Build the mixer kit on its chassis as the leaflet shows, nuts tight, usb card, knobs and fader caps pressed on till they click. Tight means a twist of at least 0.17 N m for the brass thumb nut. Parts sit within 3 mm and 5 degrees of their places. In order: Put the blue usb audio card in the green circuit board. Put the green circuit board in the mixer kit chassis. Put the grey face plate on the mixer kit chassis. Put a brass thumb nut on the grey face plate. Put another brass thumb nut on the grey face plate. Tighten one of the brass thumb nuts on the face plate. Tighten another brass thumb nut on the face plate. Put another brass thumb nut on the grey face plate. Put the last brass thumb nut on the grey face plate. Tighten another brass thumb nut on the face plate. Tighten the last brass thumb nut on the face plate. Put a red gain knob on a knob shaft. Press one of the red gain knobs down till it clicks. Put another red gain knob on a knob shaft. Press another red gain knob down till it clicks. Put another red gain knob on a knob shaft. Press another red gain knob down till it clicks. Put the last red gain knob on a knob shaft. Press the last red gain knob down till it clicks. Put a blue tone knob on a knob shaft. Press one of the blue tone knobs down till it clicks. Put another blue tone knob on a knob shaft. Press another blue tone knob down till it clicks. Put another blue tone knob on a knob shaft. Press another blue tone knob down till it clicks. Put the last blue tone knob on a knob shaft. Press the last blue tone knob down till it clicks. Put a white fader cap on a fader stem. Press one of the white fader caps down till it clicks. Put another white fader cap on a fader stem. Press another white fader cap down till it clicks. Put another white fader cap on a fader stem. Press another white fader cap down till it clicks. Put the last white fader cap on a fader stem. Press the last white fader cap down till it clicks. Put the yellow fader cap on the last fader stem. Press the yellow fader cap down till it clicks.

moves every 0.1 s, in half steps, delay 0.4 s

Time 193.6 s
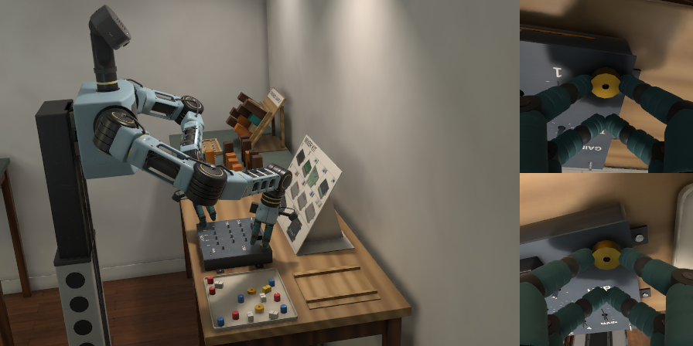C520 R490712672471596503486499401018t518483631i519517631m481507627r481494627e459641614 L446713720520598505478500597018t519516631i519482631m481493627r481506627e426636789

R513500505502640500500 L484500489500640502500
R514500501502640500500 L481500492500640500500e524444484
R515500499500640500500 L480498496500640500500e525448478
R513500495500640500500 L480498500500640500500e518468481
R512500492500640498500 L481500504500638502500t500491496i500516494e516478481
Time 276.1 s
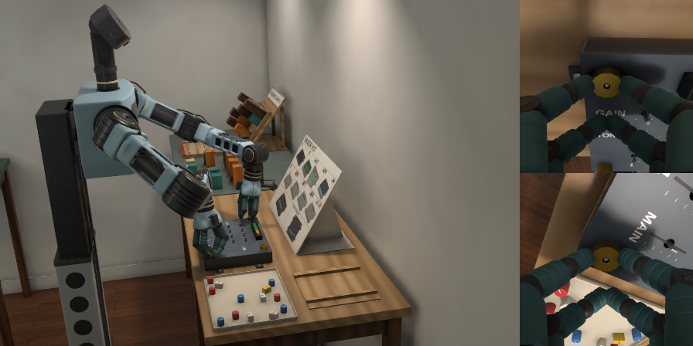C520 R455713660512598484581500558016t519484630i519516630m481505626r481495626e449640595 L478714727481598498511500401017t518517630i519483630m481495627r481506627e429647775

R482498509500624500500 L513500509500636500500t500482492i500528486m500516491r500484491e509478508
R484498511500624500500t500526486m500474481r500526481 L515500505500636500500t500481492i500529485m500517490r500483490e506478511
R485498513500624500500 L516500503500636500500t500480491i500530484m500518489r500482489e503478515
R489498516500624500500t500526487i500461474r500525482 L515500499500636500500i500531483m500519488r500481488e500478518
R491498516500626500500 L513500495500636500500t500479490i500532482m500520487r500480487e500478520
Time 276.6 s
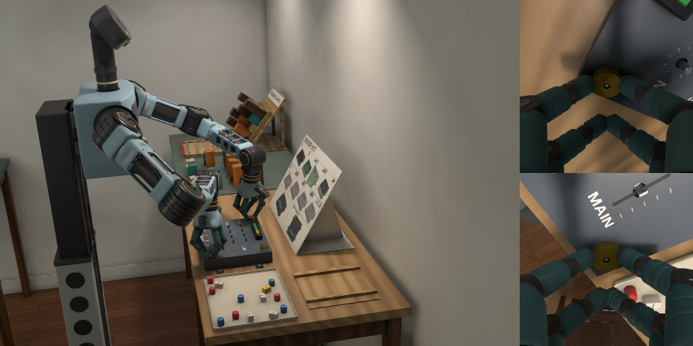C520 R451714659493598482593500463016t519484630i519517630m481505626r481495626e446646595 L480714731489598516417500444017t519517630i519484630m481495627r481506627e433641774

R494498517502626500500 L512500490500636500500i500533481m500521486r500479486e498478522
R496498518502626500500t500528484i500458470m500472478r500528478 L509500487500638500500t500478489i500534480r500478486e498480522
R501498516500624498500t500529483i500456467m500470475r500530476 L505500485500638500500t500477489i500535479m500522485r500477485e496480522
R503498517500620500500t500530483m500469475r500530475 L503500484500632500500t500476488i500536478m500523483r500476484e496482520
R504498513500602500500 L498500487500610500500i500536477m500524483r500476483
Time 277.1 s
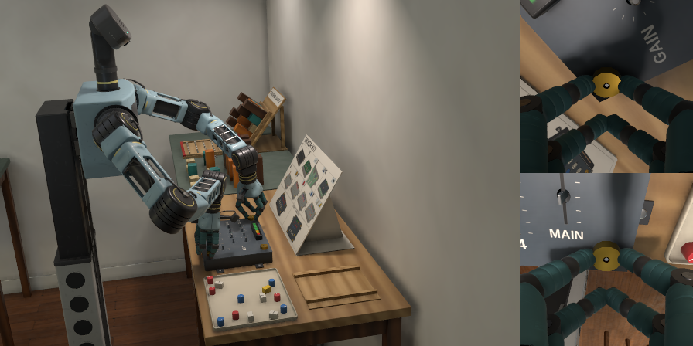C520 R449714663481598496519499402016t519484630i519516630m481505626r481495626e440649592 L484714731509598517411500546016t519516630i519484630m481495627r481506627e433636778

R502498511500582498500 L496500491500584500500t499475487i500537476m500525482r500475482
R503498507500562498500 L495500493500564500500i500538475m500526481r500474481
R501498506500552498500 L495500495500552498500t499474486i500539474m500527480r500473480
R501498506500546498500 L495500497500546498500t500473485i500540473m500527479r500472479
R501498504500544498500 L495500497500544500500i500541472m500528478
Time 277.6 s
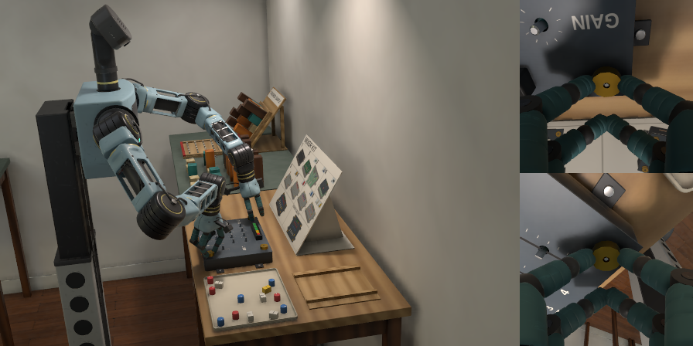C520 R450714666485598513431499427016t519484630i519516630m481505626r481495626e434650587 L487714727520598501495500600016t519516630i519484630m481496627r481506627e432631784

R501498504500544500500 L495500497502546500500t500472484i500541470m500529477r500471477
R501498504500546500500 L493500496502546500500
R503498505500546498500 L493500496500546498500t499471483i500543468m500530475r500469475
R502498502500544498500 L492500498500544500500e502492500
R502498502500534498500 L492500498500534500500i501544467m500531474
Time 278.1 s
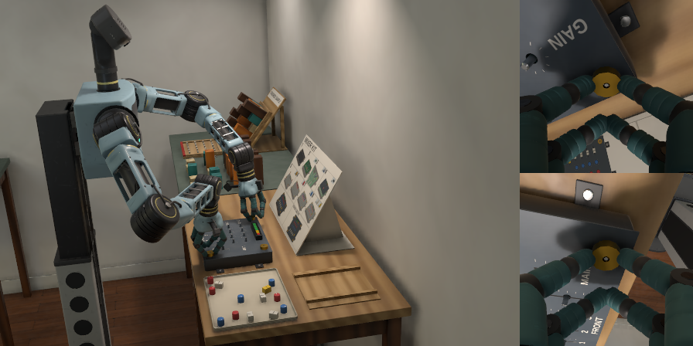C520 R451714667492598518407500463016t518484630i519516630m481505626r481495626e430651586 L486714726518598492537501593016t519516630i519484630m481496627r481505627e431630785

R500498502500524500500 L494500501502524500500
R500498502500518500500 L494500501502518498500
R500498502500516498500 L494500501500518498500
R500498502500516498500 L494500501500516500500
R500498502500516498500 L496500501500516500500
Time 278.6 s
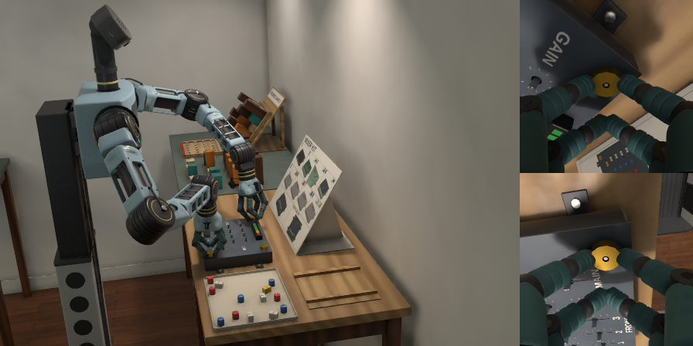C520 R453714668499598520400500495016t518484630i519516630m481505626r481495626e428652585 L486714724515598486566501575016t520516630i519484630m481496627r481505627e432629785

R500498502500518500500 L496500501500516500500
R500498502500518500500 L494500501500516500500i501544467
R500498502498516500500 L494500501502516500500i501544467
R500498502498516498500 L494500501502516498500i501544467
R498498502500516498500 L494500501500516498500i502544466
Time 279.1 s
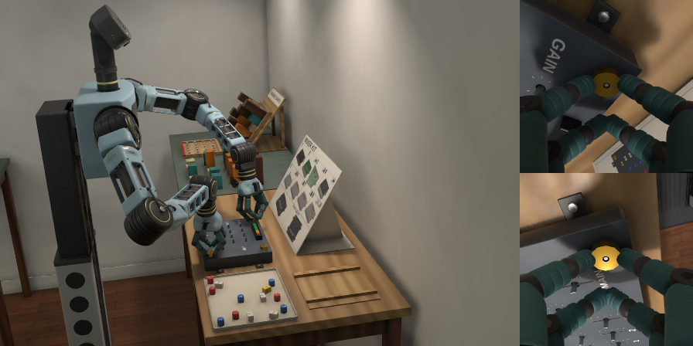C520 R453714668501598520400500508016t518484630i519516630m481505626r481495626e427653585 L485714724513598485575500566016t520516630i519484630m481496627r481505627e432629785

R500498500500518500500 L494500501500516500500i502544466
R500498500500518500500 L496500501500518500500i502544466
R500498502500518500500i499457466 L496500501500518500500i502544466
R498498502500516500500i499456466 L494500501500516498500t498471483i502544466
R498498502500500500500i499457467 L498498502500500500500i502544466
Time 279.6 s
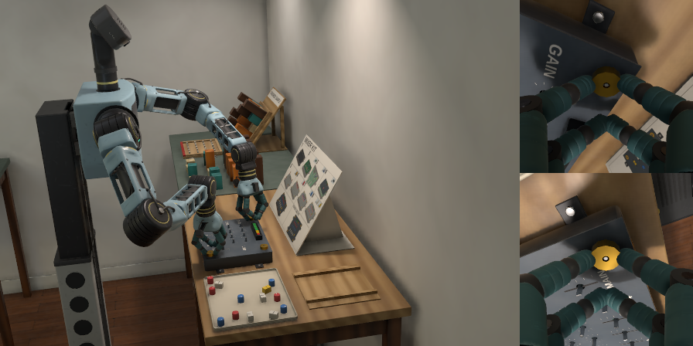C520 R454714668504598520402500519016t518484630i519516630m481505626r481495626e426653585 L485714723511598484582500557016t520516630i519484630m481496627r481505627e432629785

Ri499457467 Li502544466
Ri498457467 Li502544466
Ri498457467 Li502544466
Ri498457467 Li503544466
Rt501527485i498459471m500472478r500528478 Lt499473486i502541471m500529478r500471478
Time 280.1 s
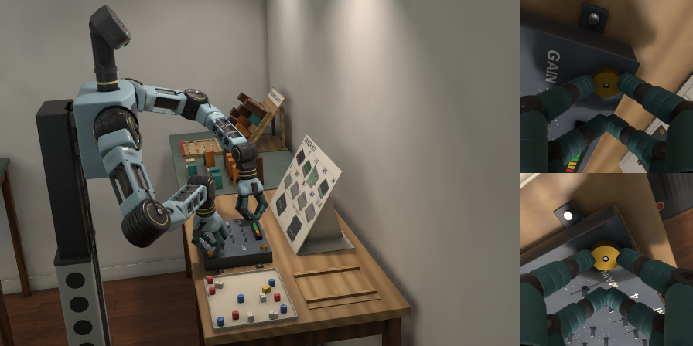C520 R454714668505598519404499528016t517484630i519516630m481505626r481495626e425654585 L484714723510598482587500549016t520516630i519484630m481496627r481505627e432629785

Rt501513495i499479490m500486492r500514492 Lt499487495i502521491m500514492r500485492
Rt500499500i500501500m500501500r500499500 Lt500501500i500499500m500499500r500501500
Rt500498500i500503500m500502500r500497500 Lt500503500i500497500m500498500r500503500
Rt500496500i500504500m500504500r500496500 Lt500504500i500496500m500496500r500504500
R498500500t500494500i500506500m500511502r500490502 Lt499506501i500495500m500489502r500510502
Rt501493500i500506500m500513503r500488503 Lt499506501i500494500m500487503r500512503
Rt501498500i500503500m500512503r500488503 Lt499503501i500496500m500487503r500512503
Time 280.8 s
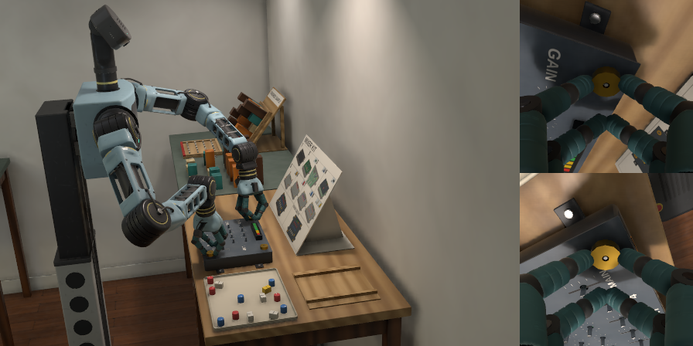C520 R454713668505598520403499526019t517482630i519517630m481506627r481494627e425654585 L485714723510598483586501551019t520518630i519482631m481494627r481507627e432629785

Rm500508502r500491502 Li500499500r500508502
Rt500501501m500505502 Lm500495501r500505501
Ri500500501m500503501r500497501 Lm500497501r500503501
R503490496500502500500t500500501r500498501 L498490502
R508480489500504500500 L498476502
